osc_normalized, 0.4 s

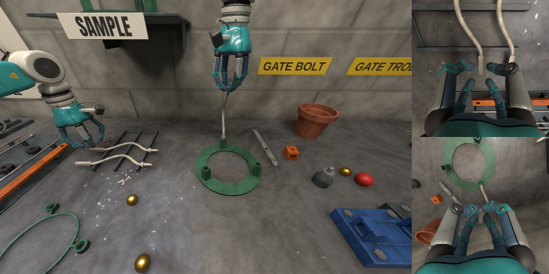R 535 -38 217, -2 0 -100, 95 32 -2, 9, tips 0 -11 121, 11 0 121, 0 12 121, -11 0 121. L 486 391 54, -1 -5 -100, -68 -73 4, 33, tips 0 23 123, 23 0 123, 0 -23 123, -23 0 123. Base. Head 3 37. Camera 162 4 330, 80 4 -60, 5 -100 0

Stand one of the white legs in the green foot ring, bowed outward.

[0.000, 0.000, -0.019, 0.000, 0.000, 0.000, 1.00, 0.000, 0.000, 0.000, 0.000, 0.000, 0.000, 0.000, 0.000, 0.000, 0.000, 0.000, 0.000, 0.000, 0.000, 0.000, 0.000, 0.000, 0.000, 0.48, 0.000, 0.000, 0.000, 0.000, 0.000, 0.000, 0.000, 0.000, 0.000, 0.000, 0.000, 0.000, 0.000, 0.000, 0.000, 0.000, 0.000]
